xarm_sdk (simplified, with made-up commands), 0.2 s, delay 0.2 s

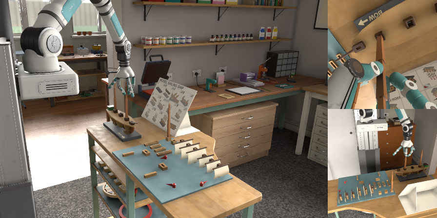R 497 328 269, 5 2 -100, 96 26 5, 11, tips 0 -12 147, 112 -37 130, 11 15 146, -5 9 147, -112 -36 130. Base. Camera -27 -1207 703, 42 85 -31, 90 -44 2
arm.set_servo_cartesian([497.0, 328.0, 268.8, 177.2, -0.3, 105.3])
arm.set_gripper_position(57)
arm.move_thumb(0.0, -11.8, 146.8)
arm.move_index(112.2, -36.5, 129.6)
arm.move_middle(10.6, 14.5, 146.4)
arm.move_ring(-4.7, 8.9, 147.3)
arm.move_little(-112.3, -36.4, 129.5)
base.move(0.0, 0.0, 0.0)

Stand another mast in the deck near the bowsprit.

arm.set_servo_cartesian([497.2, 328.8, 242.2, 177.1, -0.3, 105.3])
arm.set_gripper_position(0)
arm.move_thumb(0.0, -7.5, 144.5)
arm.move_index(111.6, -36.3, 129.8)
arm.move_middle(10.6, 14.4, 146.4)
arm.move_ring(-3.6, 5.2, 145.2)
arm.move_little(-111.7, -36.2, 129.7)
